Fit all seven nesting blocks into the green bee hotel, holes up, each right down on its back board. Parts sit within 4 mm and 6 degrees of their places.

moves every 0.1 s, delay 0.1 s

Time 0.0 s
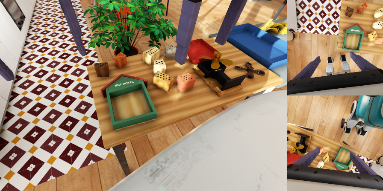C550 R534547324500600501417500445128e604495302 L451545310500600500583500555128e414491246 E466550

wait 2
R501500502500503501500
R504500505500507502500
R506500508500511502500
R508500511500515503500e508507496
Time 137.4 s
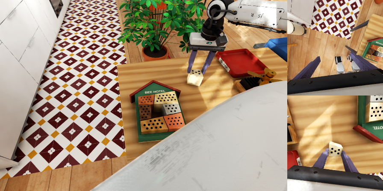C552 R560610373500600500401500512053e608533315 L412541291500600500583500555128e391493222 E466552

R489451488500509500500
R478449475499517500500
R468465462499526500500
R461482454499532500500
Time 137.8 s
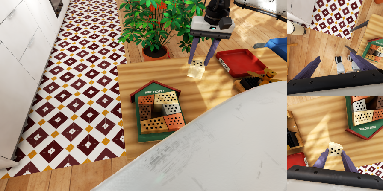C552 R553592365500600501405500530053e608531314 L412541291500600500583500555128e391493222 E466552

R459493451499534500500
R458499451499535500500e490493509
R458501451499535500500e486490513
R458501451499534500500e480489517
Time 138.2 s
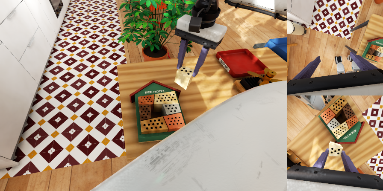C552 R536589344501600501432500574053e604528318 L412541291500600500583500555128e391493222 E466552

R458501450499534500500e474487520
R461502454499532501500
R468505461499527501500
R478507473499519501500
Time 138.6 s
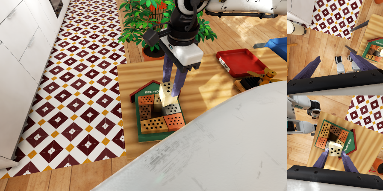C552 R519589325501600501475499597053e592523327 L412541291500600500583500555128e392493222 E466552

R489506487499509500500
R496503496
R499501500
R500500500500500501500
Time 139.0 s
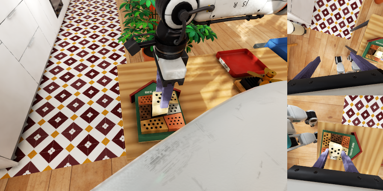C552 R514591319501600500487500599053e588522328 L412541291500600500583500555128e391493222 E466552

R500500500
hold
hold
hold
hold
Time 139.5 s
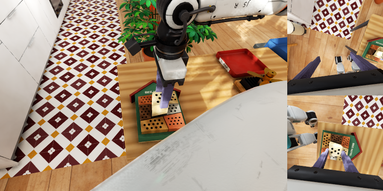C552 R514591319500600500487500599053e589523328 L412541291500600500583500555128e391493222 E466552

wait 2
R500504500500501500500
R500508500
R500512500500501500500
R500516500
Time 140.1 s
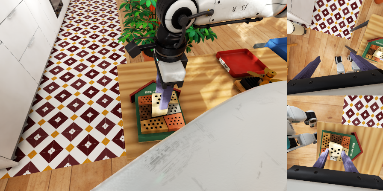C552 R514595320500600500488500599053e589524328 L412541291500600500583500555128e391493222 E466552

R500519500
R500519500
R500516500
R500513500
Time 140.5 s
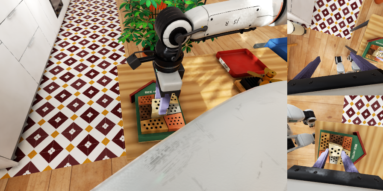C552 R514603320500600500488500599053e588527329 L412541291500600500583500555128e391493222 E466552

R500512500
R500512500
R500509500
R500504500
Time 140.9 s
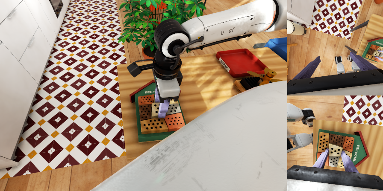C552 R514608320500600500488500599053e588529329 L412541291500600500583500555128e391493222 E466552

R500501500
hold
hold
R500500500500500500525
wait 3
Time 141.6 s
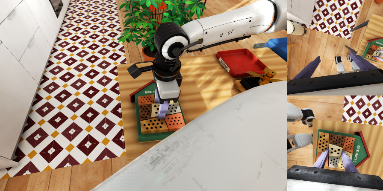C552 R514608320500600500488500599053e588529329 L412541291500600500583500555128e391493222 E466552

hold
hold
R500499500
R500493500
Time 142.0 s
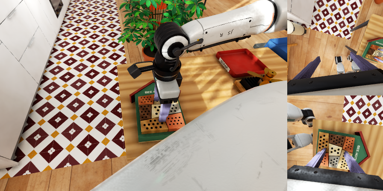C552 R514608320500600500488500599078e588529329 L412541291500600500583500555128e391493222 E466552

R501484500
R503468500e504487496
R508454501e510482492
R521450503
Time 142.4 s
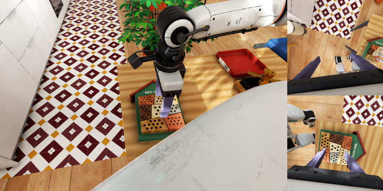C552 R516595320499600500488500599078e591524327 L412541291500600500583500555128e391493222 E466552

R532455504
R530470504
R520486503
R510495502
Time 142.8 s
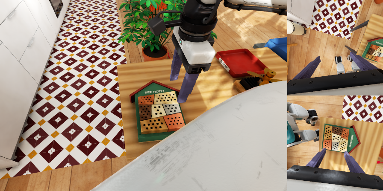C552 R527581321499600500488500599078e602525319 L412541291500600500583500555128e391493222 E466552

hold
hold
hold
hold
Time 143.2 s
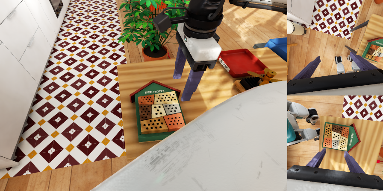C552 R528581321500600500488500599078e602525319 L412541291500600500583500555128e391493222 E466552

hold
hold
hold
hold
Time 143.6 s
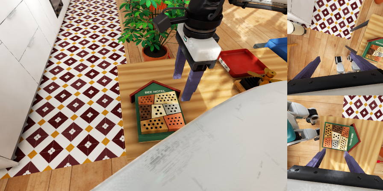C552 R528581321500600500488500599078e602525319 L412541291500600500583500555128e391493222 E466552

hold
hold
hold
hold
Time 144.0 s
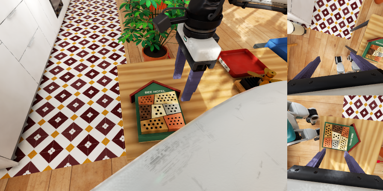C552 R528581321500600500488500599078e602525319 L412541291500600500583500555128e391493222 E466552

done
